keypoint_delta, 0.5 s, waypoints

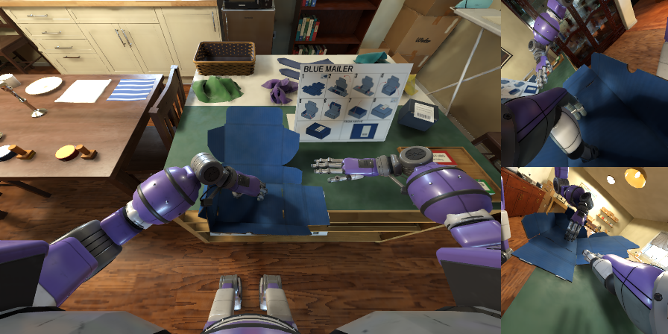R 318 551 295, -26 96 7, -93 -27 25, 30, tips 56 104 75, 27 144 97, 4 153 102, -17 145 98. L -6 560 235, 2 99 11, -100 2 4, 61, tips 15 -9 124, 21 -84 126, 4 -84 125, -13 -85 122. Base. Head 0 57. Camera 578, 0 84 54, 100 0 0

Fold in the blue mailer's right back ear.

R450545520496499500504501496t500500499i500501497m500500500r500501500 L497510499515501499488500500t500496501i500501500m500501500r500500500 B500500500
